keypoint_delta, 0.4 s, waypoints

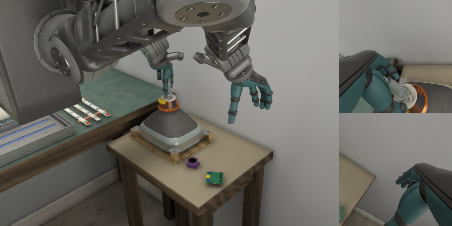R 174 419 757, 0 100 0, 74 0 68, 96, tips 15 -12 123, 21 106 124, 4 106 125, -13 107 122. L -37 495 1094, 1 100 2, -12 2 -99, 49, tips 15 -14 124, 24 -79 125, 6 -79 126, -10 -42 58. Base. Camera 714, -3 48 88, 100 6 0

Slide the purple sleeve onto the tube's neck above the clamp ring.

R500500500 L509425482497500492499501505t500504500i500496500m500495500r500502507 B500500500
